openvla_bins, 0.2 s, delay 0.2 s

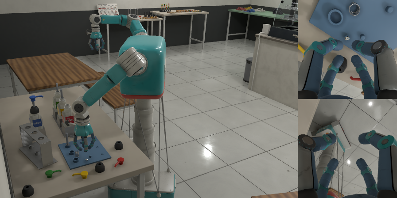R -389 -380 2220, -2 92 39, 96 -10 27, 49, tips 0 -31 123, 31 0 123, 0 31 123, -31 0 123. L -294 223 1362, -2 93 38, -37 -36 86, 23, tips 0 19 123, 18 0 124, 0 -18 123, -18 0 123. Base. Camera 825, 2 -92 -39

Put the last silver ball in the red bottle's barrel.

128 128 128 128 128 128 99 128 128 128 128 128 128 128 128 128 128 128 128 129 145 134 128 128 128 47 128 128 128 128 128 128 128 128 128 128 128 128 128 128 128
